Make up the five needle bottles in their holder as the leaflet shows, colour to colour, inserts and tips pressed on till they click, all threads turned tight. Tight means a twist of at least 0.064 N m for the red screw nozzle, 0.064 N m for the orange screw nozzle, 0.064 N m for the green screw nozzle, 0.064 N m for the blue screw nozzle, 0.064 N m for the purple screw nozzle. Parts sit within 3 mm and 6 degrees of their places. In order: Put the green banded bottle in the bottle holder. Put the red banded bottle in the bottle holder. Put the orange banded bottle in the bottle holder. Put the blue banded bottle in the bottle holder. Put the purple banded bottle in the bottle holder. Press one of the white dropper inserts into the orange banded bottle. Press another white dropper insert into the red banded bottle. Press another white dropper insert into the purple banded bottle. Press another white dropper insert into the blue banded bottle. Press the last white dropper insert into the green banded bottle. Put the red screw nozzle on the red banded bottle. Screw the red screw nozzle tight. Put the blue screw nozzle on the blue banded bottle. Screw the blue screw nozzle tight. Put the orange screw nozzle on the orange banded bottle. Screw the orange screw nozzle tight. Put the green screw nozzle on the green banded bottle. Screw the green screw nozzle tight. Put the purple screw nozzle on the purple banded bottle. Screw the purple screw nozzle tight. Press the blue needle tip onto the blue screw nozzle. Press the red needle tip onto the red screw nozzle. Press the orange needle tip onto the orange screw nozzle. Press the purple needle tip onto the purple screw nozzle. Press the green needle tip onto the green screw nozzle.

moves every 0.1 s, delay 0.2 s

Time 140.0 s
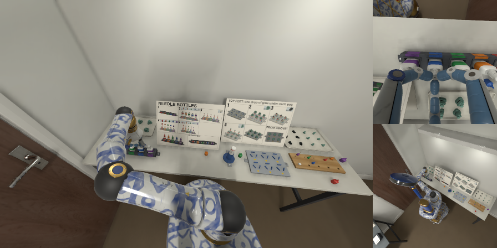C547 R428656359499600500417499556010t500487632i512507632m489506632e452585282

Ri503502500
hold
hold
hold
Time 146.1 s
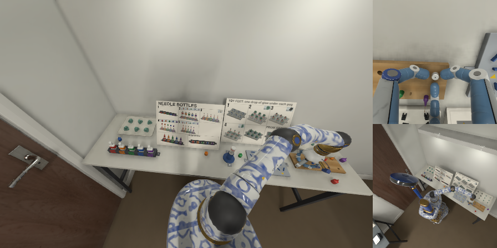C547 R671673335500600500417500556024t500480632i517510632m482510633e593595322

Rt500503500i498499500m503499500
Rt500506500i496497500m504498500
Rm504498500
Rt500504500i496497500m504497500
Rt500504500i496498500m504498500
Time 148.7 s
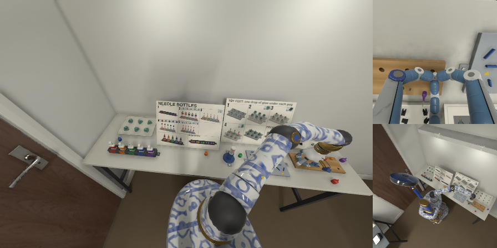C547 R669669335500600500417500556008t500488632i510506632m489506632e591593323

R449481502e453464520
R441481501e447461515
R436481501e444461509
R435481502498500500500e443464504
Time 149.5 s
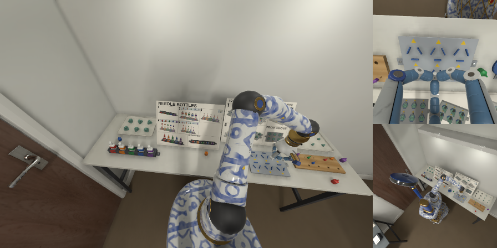C547 R621654337501600501417500556008t500488632i510506632m489506633e550562332

R436481502e445477475
R436481502499500501500e445480470
R435482502i492494493e446485466
R435483503499500500500e446490464
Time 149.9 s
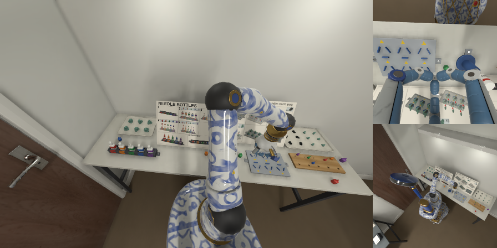C547 R592647338500600501417500556008t500488632i510506632m489506633e524549323

R435486504e447497464
R434489505e448505466
R433492506e450511467
R433495507e454514467
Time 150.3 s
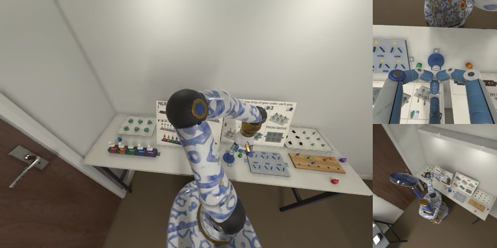C547 R563641339501600501417500556008t500488632i511506632m489506633e499545307

R434498508e459517467
R433500509e464519468
R433501509e470519469
R433502509e475518471
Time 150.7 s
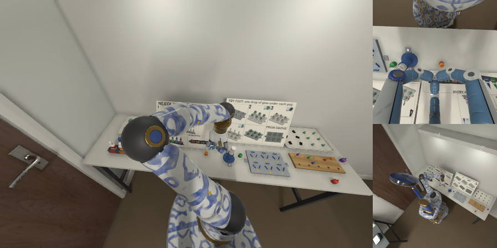C547 R534639342501600500417501556009t500488632i511506632m489506633e478551292

R433503510e478518474
R433503510e482518479
R433504510e484517483
R433505510e486517487
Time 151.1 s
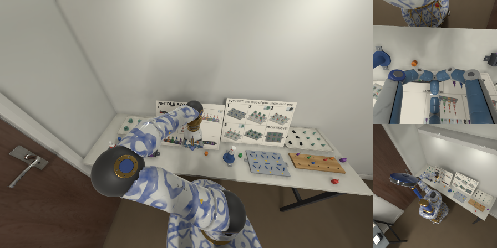C547 R504640346501600500417501556009t500488633i511506632m489506633e465560279

R433505511e488517492
R433505510e489517496
R433506510e490517500
R433506510e491518505
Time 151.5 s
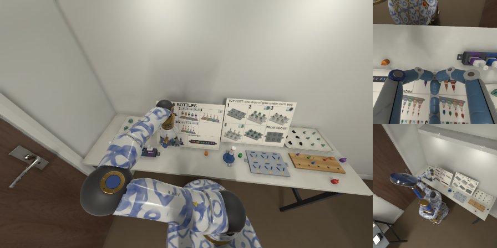C547 R475642351501600500417501556009t500488633i511506632m489506633e458569272

R433506510500499502500e491519509
R433506510e492519514
R435506510500500502500e493519519
R438506509e495518522
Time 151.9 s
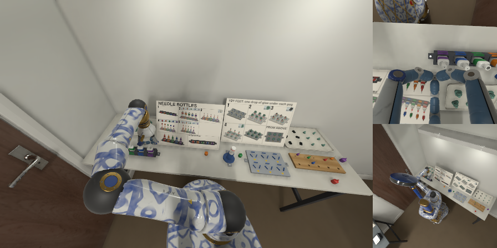C547 R446643355501600500417501556009t500488633i511505632m489506633e454577274

R445507508e497517524
R455508506500500502500e498516523
R467509505e499513519
R479509503e499510512
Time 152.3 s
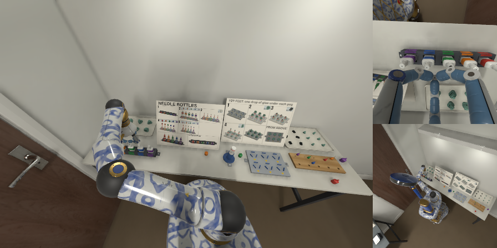C547 R418646359501600500417501556009t500488633i511505632m489506633e452587286

R489506502
R496502501500500501500
R500501500
hold
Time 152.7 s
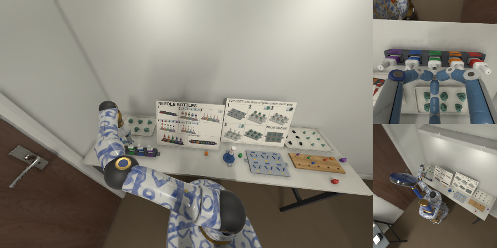C547 R412649360500600500417500556009t500488633i511505632m489506633e451590290

R500501500
R500506500
R501512501
R501514500
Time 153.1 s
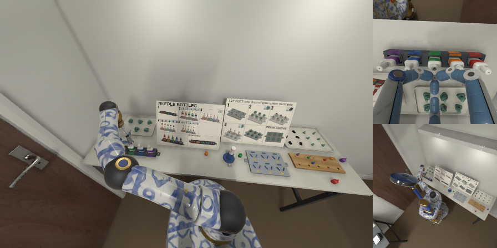C547 R412650360500600500417500556009t500488633i511505632m489506633e451591290

R501512500
R500506500
hold
hold
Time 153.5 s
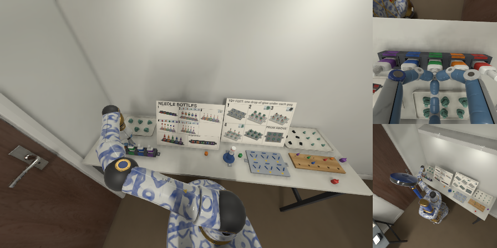C547 R412655361500600500417500556009t500488633i511505632m489506633e451593290

R500503500t500509494i489494492m511493491
R500505500t500515489i482490484m518489483
R500506500t500519484i476486476m524486475
R500508500
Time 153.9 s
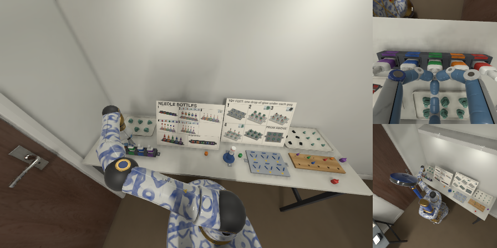C547 R412655361500600500417500556009t500488632i511506632m489506632e450593290

R500510500m524485475
R500511500t500519484
Rm525486475
hold
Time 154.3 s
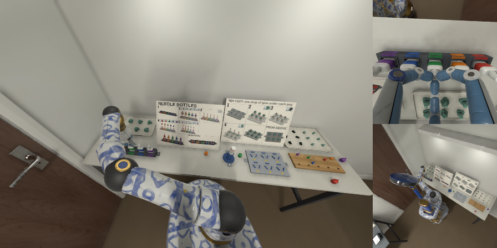C547 R412656361499600500417499556009t500488632i511506632m489506632e450593290

hold
R500504501
R500498501
R500494501
R500492500
